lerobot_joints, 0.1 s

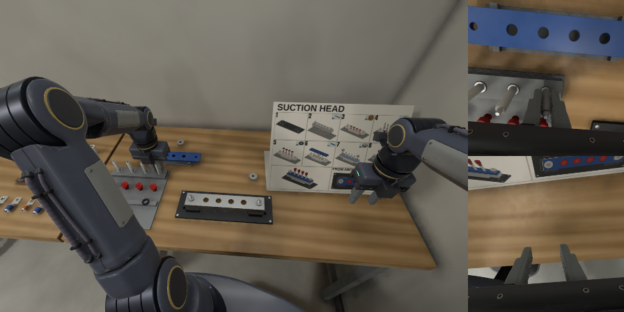R joints -20 19 -10 99 -18 67 1, 438 -183 141, 0 0 -100, 29 -96 0, 40. L joints 27 20 -6 98 -19 52 -5, 395 451 37, 0 0 -100, 28 -96 0, 11. Torso joints 445. Base. Camera 46 29 632, 63 24 -74, 36 -93 0
{"right_j1.pos": -20.4, "right_j2.pos": 18.8, "right_j3.pos": -9.9, "right_j4.pos": 98.9, "right_j5.pos": -17.9, "right_j6.pos": 67.2, "right_j7.pos": 1.4, "right_grip.pos": 36, "left_j1.pos": 27.0, "left_j2.pos": 19.9, "left_j3.pos": -5.5, "left_j4.pos": 98.4, "left_j5.pos": -19.0, "left_j6.pos": 52.3, "left_j7.pos": -5.1, "left_grip.pos": 10, "t1.pos": 445.3, "forward.pos": 0.0, "left.pos": 0.0, "turn_left.pos": 0.0}

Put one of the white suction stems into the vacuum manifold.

{"right_j1.pos": -20.4, "right_j2.pos": 18.8, "right_j3.pos": -9.9, "right_j4.pos": 98.9, "right_j5.pos": -17.9, "right_j6.pos": 67.2, "right_j7.pos": 1.4, "right_grip.pos": 36, "left_j1.pos": 26.9, "left_j2.pos": 19.7, "left_j3.pos": -5.5, "left_j4.pos": 98.3, "left_j5.pos": -18.9, "left_j6.pos": 52.6, "left_j7.pos": -5.1, "left_grip.pos": 0, "t1.pos": 445.3, "forward.pos": 0.0, "left.pos": 0.0, "turn_left.pos": 0.0}
